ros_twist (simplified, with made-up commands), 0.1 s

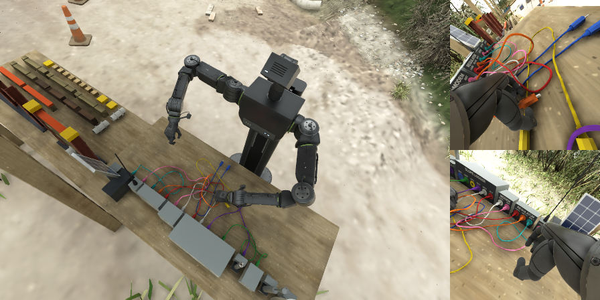R 392 -349 171, -2 26 -96, 100 9 0, 15, tips 14 20 91, 14 59 92, 5 37 62, -9 34 55, -19 34 49. L 462 14 6, -5 -1 -100, -19 98 0, 15, tips 14 -20 91, 14 -59 92, 5 -37 63, -8 -34 55, -18 -34 49. Base. Camera 845 171 1182, -48 -23 -85, -56 83 9

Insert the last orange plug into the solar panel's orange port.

right_twist: {linear: {x: 0.000, y: 0.000, z: 0.000}, angular: {x: 0.00, y: 0.00, z: 0.00}}
right_gripper: {position: 0.015}
right_thumb: {thumb_x: 0.000, thumb_y: 0.000, thumb_z: 0.000}
right_index: {index_x: 0.000, index_y: 0.000, index_z: 0.000}
right_middle: {middle_x: 0.000, middle_y: 0.000, middle_z: 0.000}
right_ring: {ring_x: 0.000, ring_y: 0.000, ring_z: 0.000}
right_little: {little_x: 0.000, little_y: 0.000, little_z: 0.000}
left_twist: {linear: {x: 0.000, y: 0.000, z: 0.000}, angular: {x: 0.00, y: 0.00, z: 0.00}}
left_gripper: {position: 0.015}
left_thumb: {thumb_x: 0.000, thumb_y: 0.000, thumb_z: 0.000}
left_index: {index_x: 0.000, index_y: 0.000, index_z: 0.000}
left_middle: {middle_x: 0.000, middle_y: 0.000, middle_z: 0.000}
left_ring: {ring_x: 0.000, ring_y: 0.000, ring_z: 0.000}
left_little: {little_x: 0.000, little_y: 0.000, little_z: 0.000}
cmd_vel: {linear: {x: 0.000, y: 0.000}, angular: {z: 0.00}}
